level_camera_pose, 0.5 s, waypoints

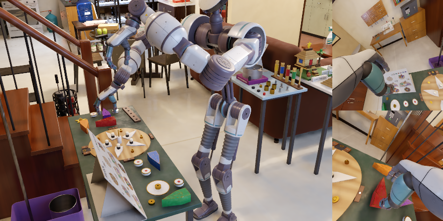R -414 917 1926, -1 100 0, -99 -1 -16, 77, tips 21 9 154, 30 106 155, 5 107 155. L -226 448 1440, 0 100 1, 77 -1 64, 50, tips 22 -23 153, 30 -93 155, 6 -93 154. Camera 1819, -1 43 90, 100 3 0
R397729731499600500401499484077t500500500i500500500m500500500 L443612610500600501577499564050t500500500i500500500m500500500

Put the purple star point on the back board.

R391735752500600499406500465077i499500500m500499500 L443612610500600500577500564052t500501501i500499499m500499500
